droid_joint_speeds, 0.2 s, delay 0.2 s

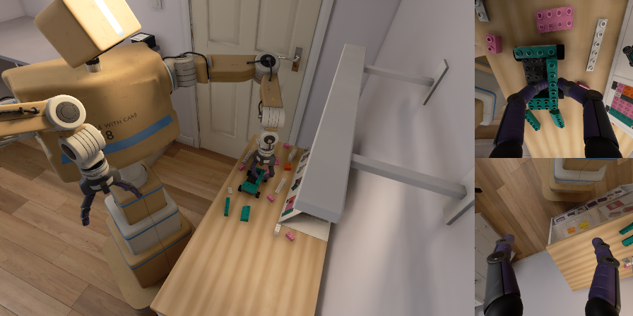R joints 126 15 -100 124 -70 27 111, 283 -122 1043, 0 0 -100, 0 100 0, 126, tips 0 -74 146, 0 74 147. L joints 100 61 -123 104 -64 -1 -23, 334 424 845, -1 -1 -100, 90 43 -2, 9, tips 0 12 145, 0 -14 146. Torso joints 518. Base. Camera 811 -146 1660, -53 48 -70, 63 77 5

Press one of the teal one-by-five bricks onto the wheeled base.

[0.00, 0.00, 0.00, 0.00, 0.00, 0.00, 0.00, 0.00, 0.000, 0.000, 0.000, 0.000, 0.000, 0.000, -0.09, -0.02, -0.01, -0.04, 0.08, -0.04, -0.02, 1.00, 0.000, 0.000, 0.000, 0.000, 0.000, 0.000, 0.000, 0.000, 0.000, 0.00]
